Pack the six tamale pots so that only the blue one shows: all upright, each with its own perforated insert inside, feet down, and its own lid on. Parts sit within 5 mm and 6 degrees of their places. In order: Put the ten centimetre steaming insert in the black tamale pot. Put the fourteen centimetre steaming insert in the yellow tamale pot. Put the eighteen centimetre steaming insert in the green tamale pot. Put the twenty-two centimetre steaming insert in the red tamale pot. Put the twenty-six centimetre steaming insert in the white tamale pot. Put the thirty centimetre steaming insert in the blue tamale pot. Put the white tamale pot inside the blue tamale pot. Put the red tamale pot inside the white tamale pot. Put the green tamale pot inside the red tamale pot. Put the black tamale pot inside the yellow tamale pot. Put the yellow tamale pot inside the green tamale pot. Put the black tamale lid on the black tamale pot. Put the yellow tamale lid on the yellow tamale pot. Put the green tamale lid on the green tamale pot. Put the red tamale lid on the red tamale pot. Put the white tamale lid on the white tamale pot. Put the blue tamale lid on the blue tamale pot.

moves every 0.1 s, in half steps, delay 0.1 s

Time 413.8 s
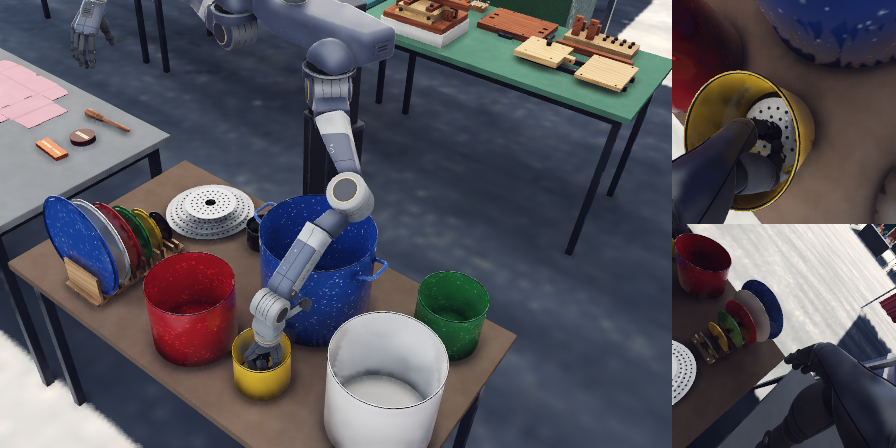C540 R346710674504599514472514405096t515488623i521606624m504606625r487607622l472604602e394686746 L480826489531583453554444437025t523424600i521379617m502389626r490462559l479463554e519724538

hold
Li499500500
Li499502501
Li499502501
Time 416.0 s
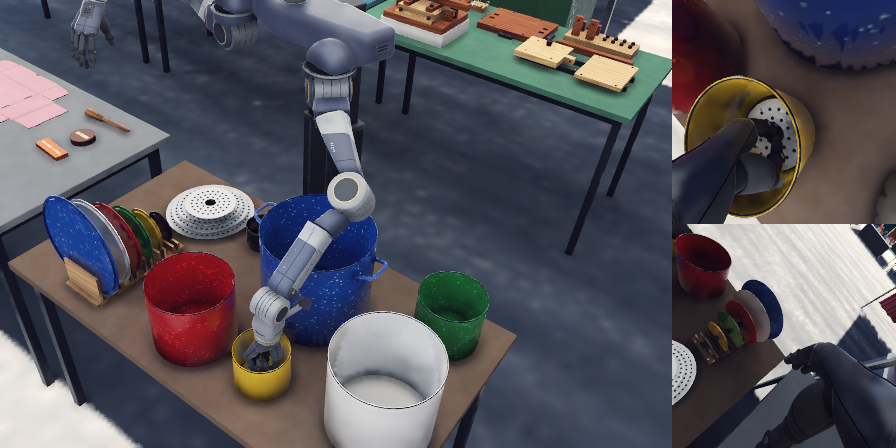C540 R346710674504599514472514405096t515488623i521606624m504606625r487607622l472604602e394686746 L480826490531583453554444437028t523424600i523381618m503381623r490462559l479463554e520724538

L500498503
hold
hold
L506496497
L507492493
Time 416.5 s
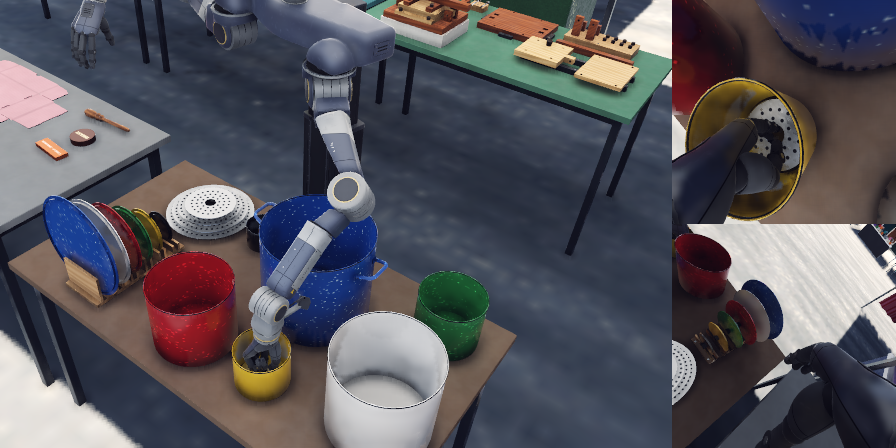C540 R346710674504599514472514405096t515488623i521606624m504606625r487607622l472604602e394686746 L480826490531583453554444437028t523424600i523381618m503381623r490462559l479463554e520724538

L506482495
L503472500e509478492
L501460501e513468491
L501444501e519462491
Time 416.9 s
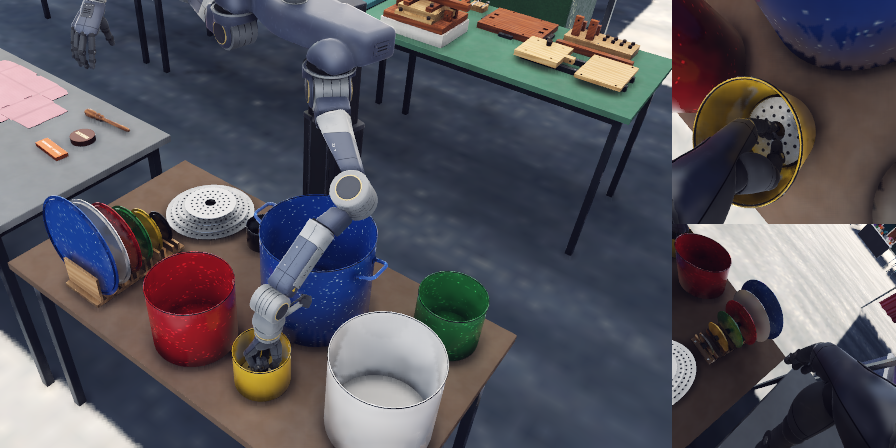C540 R346710674504599514472514405096t515488623i521606624m504606625r487607622l472604602e394686746 L481823489531583453554444437028t523424600i523381618m503381623r490462559l479463554e521722537

L501422501m501500500e527450491
L503404503e533438491
L498394510e533434494
L492394518e527434497
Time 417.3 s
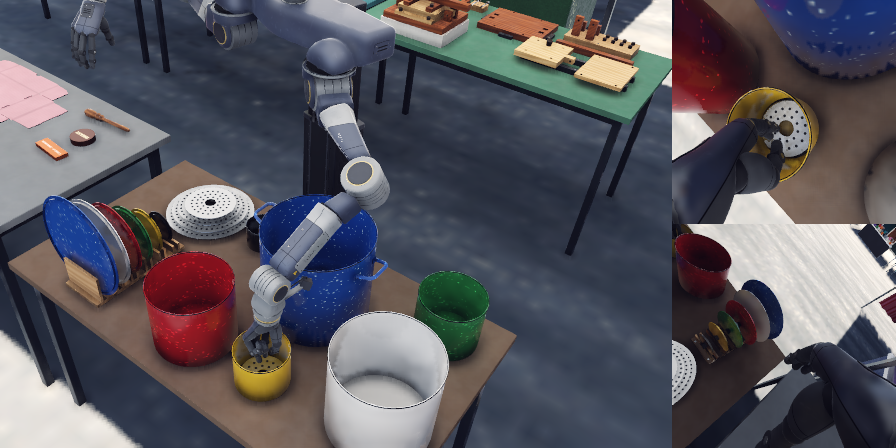C540 R346710674504599514472514405096t515488623i521606624m504606625r487607622l472604602e394686746 L481806489531583453554444437028t523424600i523381618m504381623r490462559l479463554e528710535

L482402536e521438499
L473414556e514444500
L464432572e508450500
L458448583501498501500e499460499
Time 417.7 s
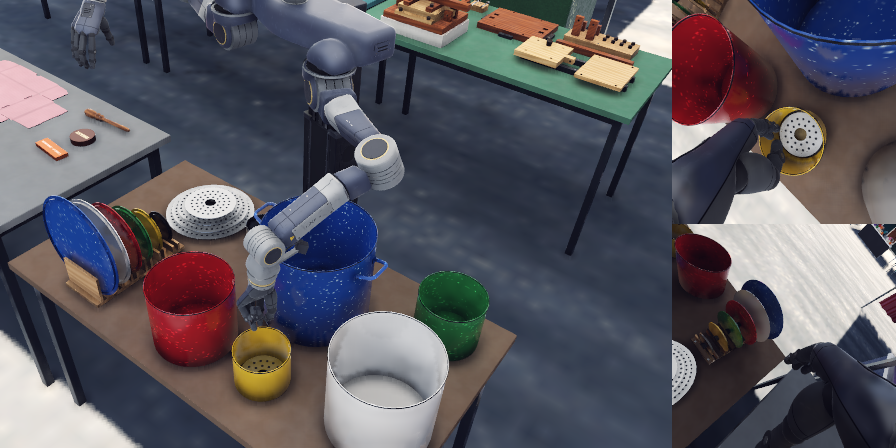C540 R346710673504599514472514405096t515488623i521606624m504606625r487607622l472604602e394686746 L477785497531583453554444437028t523424600i523381618m504381623r490462559l479463554e533696535

L454462592e492470497
L453470593501500501500e480476494
L452480595e472486491
L450484596501500501500e462486489
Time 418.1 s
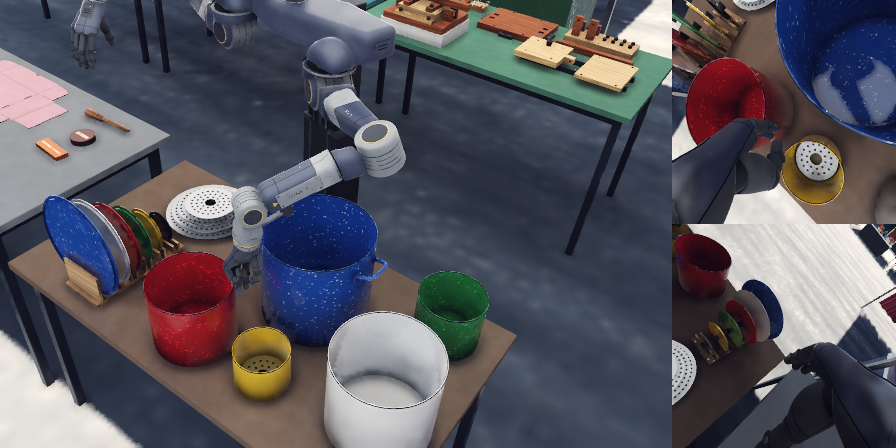C540 R346710674504599514472514405096t515488623i521606624m504606625r487607622l472604602e394686746 L466776516530583454555445437028t523424600i523381618m504381623r490462559l479463554e532689535

L450490596e454494486
L451496597e442500485
L451500597501500501500e440504485
L451504597e433508486
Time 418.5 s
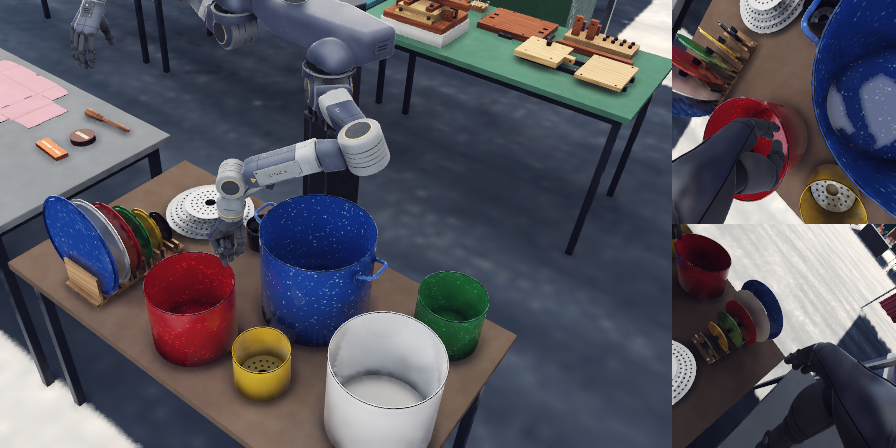C540 R346710674504599514472514405096t515488623i521606624m504606625r487607622l472604602e394686746 L455774537530584454555445437028t523424600i523381618m504381623r490462559l479463554e522687532

L450506596503498503500e422510490
L451510597
L451510597
L451512597500500503500
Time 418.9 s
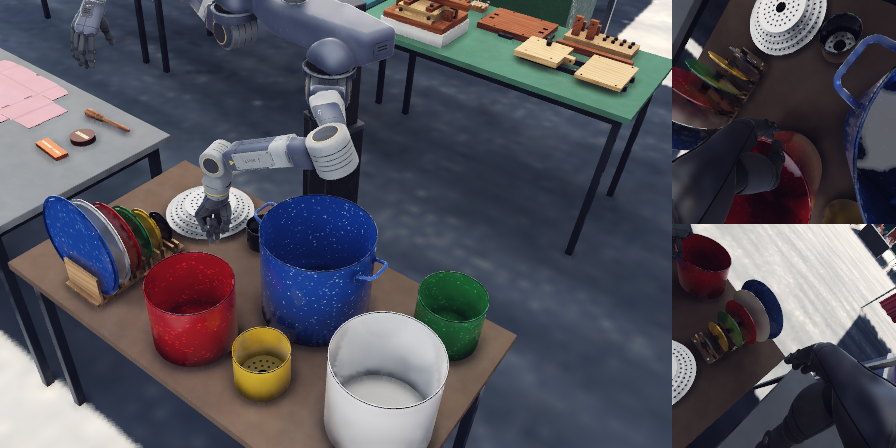C540 R346710674504599514472514405096t515488623i521606624m504606625r487607622l472604602e394686746 L444775558529584455556447436028t523424600i523381618m504381623r490462559l479463554e505689530

L453516596e400528516
L452518595e399526523
L452522595501500501500e401530532
L452522595503500503500e405534542
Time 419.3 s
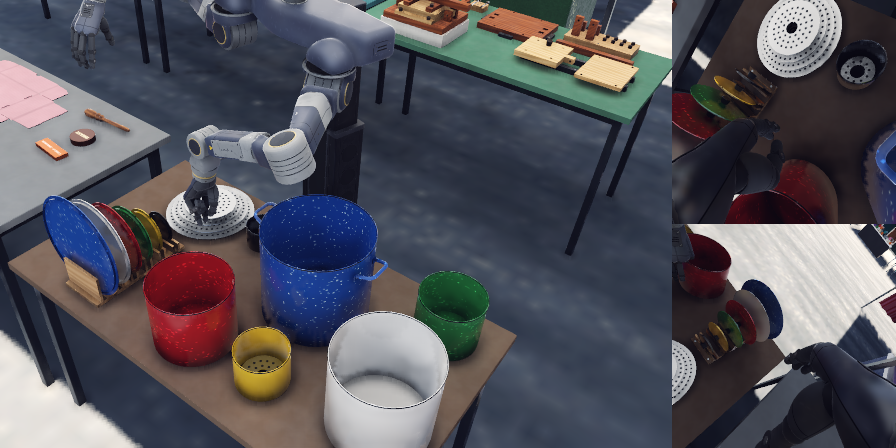C540 R346710674504599514472514405096t515488623i521606624m504606625r487607622l472604602e394686746 L433779579529584455556447436028t523424600i523381618m504381623r490462559l479463554e483695533

L453524593e409532549
L454528592e413532557
L454530592e419530562
L454534592501500504500e427532568
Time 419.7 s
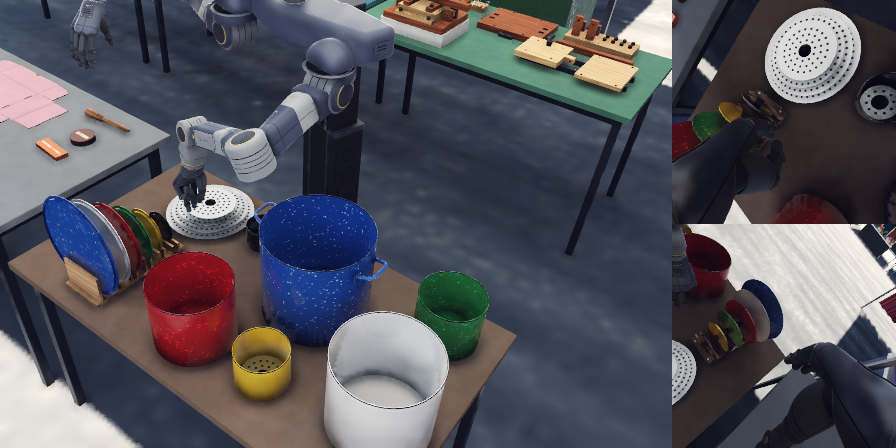C540 R346710674504599514472514405096t515488623i521606624m504606625r487607622l472604602e394686746 L421784600528585456557448436028t523424600i523381618m504381623r490462559l479463554e462703544

L456536591e435536574
L457540589e442536579
L457546586e449536583
L459552582e459534582
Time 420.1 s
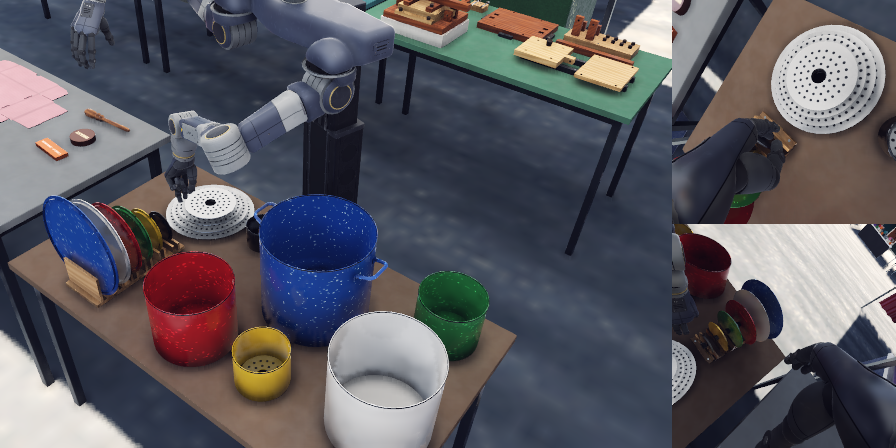C540 R346710674504599514472514405096t515488623i521606624m504606625r487607622l472604602e394686746 L411793620527585456557449436028t523424600i523381618m504381623r490462559l479463554e447710561

L465560568501500504500
L473564553
L486558529
L497548508
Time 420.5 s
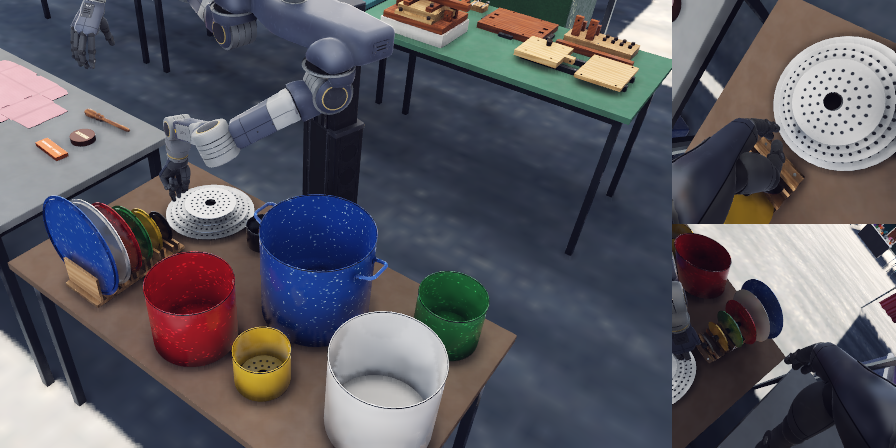C540 R346710674504599514472514405096t515488623i521606624m504606625r487607622l472604602e394686746 L403806636527586456558449436028t523424600i523381618m504381623r490462559l479463554e440718578

L501528499
hold
hold
hold
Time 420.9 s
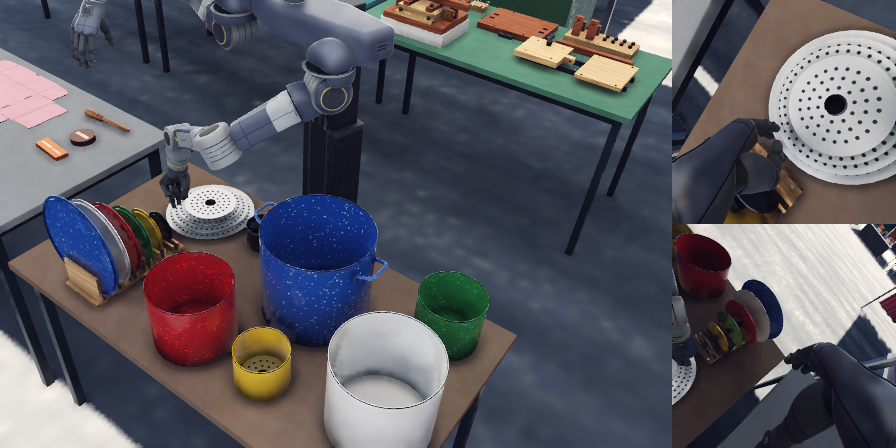C540 R346710674504599514472514405096t515488623i521606624m504606625r487607622l472604602e394686746 L402813637526586456558450436028t523424600i523381618m504381623r490462559l479463554e440723581

hold
L503498500
hold
L504498499
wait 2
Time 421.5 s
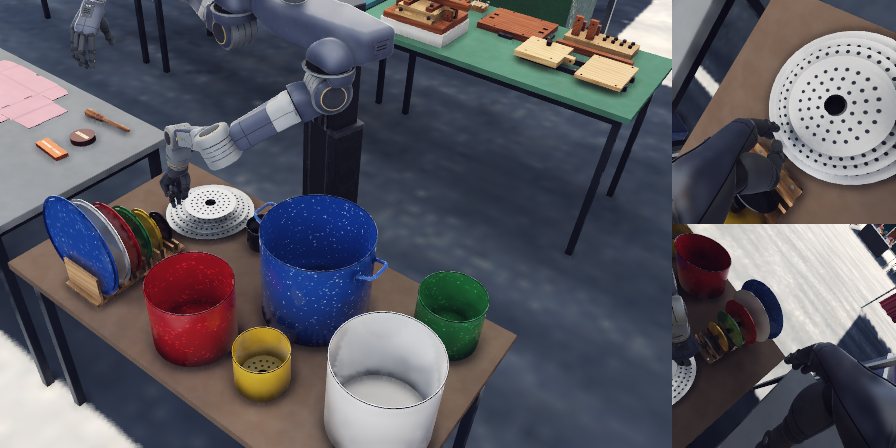C540 R346710674504599514472514405096t515488623i521606624m504606625r487607622l472604602e394686746 L402812637526586456558450436028t523424600i523381618m504381623r490462559l479463554e440722581

hold
B497498503
B487494513
B473489526
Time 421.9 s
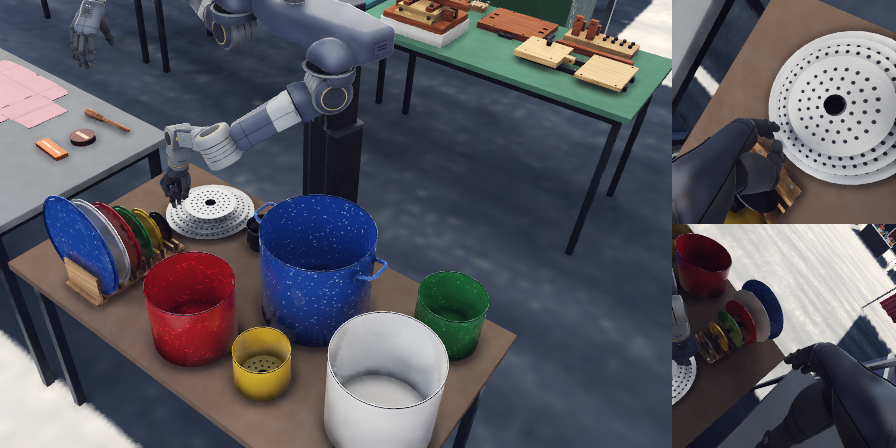C540 R346710673504599514473514405096t515488623i521606624m504606625r487607622l472604602e394686747 L402813637526586457558450436028t523424600i523381618m504381623r490462559l479463554e441722581

B460483538
B451479545
B447477549
B449478548
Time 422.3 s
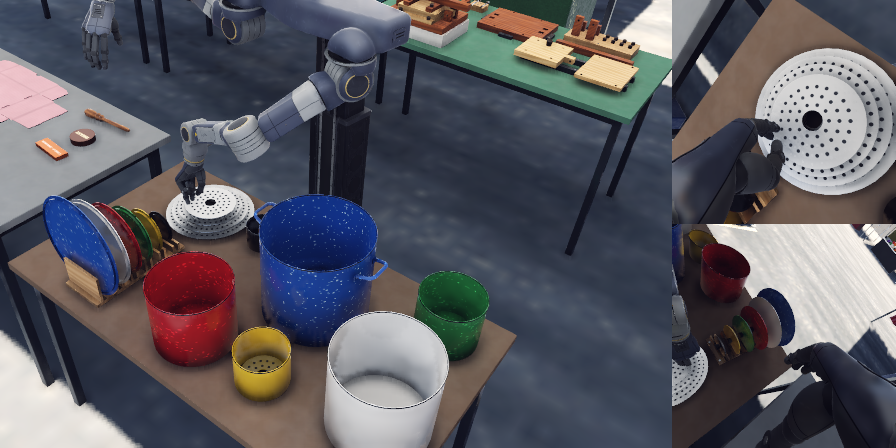C540 R355710675502599514484514402096t515488623i521606624m504606625r487607622l472604602e394686752 L415812645531586460566450444028t523424600i523381618m504381623r490462559l479463554e457722592

B456481542
B467486532
B480492520
hold
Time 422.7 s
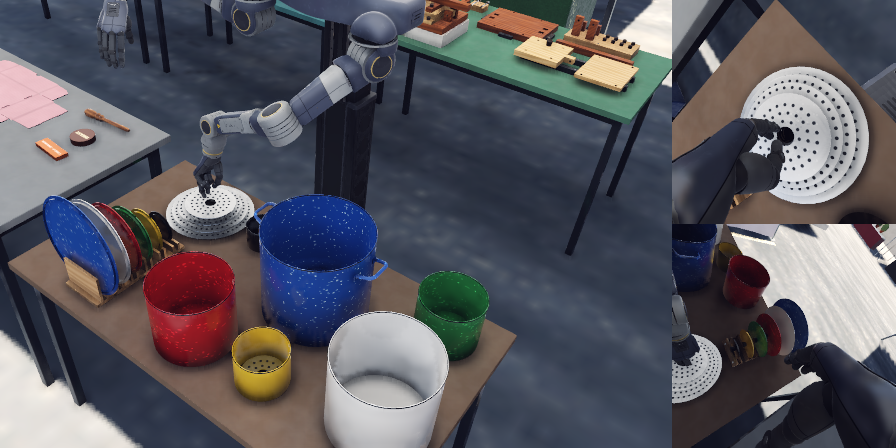C540 R362710677501599514496514401096t515488623i521606624m504606625r487607622l472604602e391686757 L426812654535586463572450452028t523424600i523381618m504381623r490462559l479463554e475723608

hold
hold
hold
L503498506500500500500
